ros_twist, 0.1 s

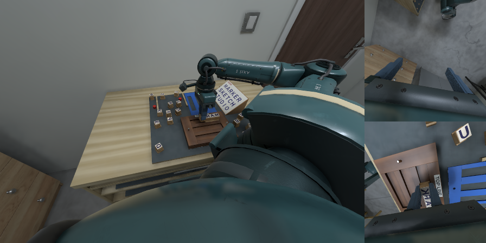R 295 -406 68, -9 7 -99, 82 -56 -11, 21. L 349 430 147, 1 -1 -100, -95 30 -1, 110. Base. Head -46 46. Camera 85 -58 435, 48 -50 -72, -72 -69 0

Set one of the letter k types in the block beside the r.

right_twist: {linear: {x: 0.013, y: -0.006, z: -0.003}, angular: {x: 0.00, y: 0.00, z: 0.00}}
right_gripper: {position: 0.000}
left_twist: {linear: {x: 0.000, y: 0.000, z: 0.000}, angular: {x: 0.00, y: 0.00, z: 0.00}}
left_gripper: {position: 0.110}
cmd_vel: {linear: {x: 0.000, y: 0.000}, angular: {z: 0.00}}
head: {pan: 0.00, tilt: 0.00}
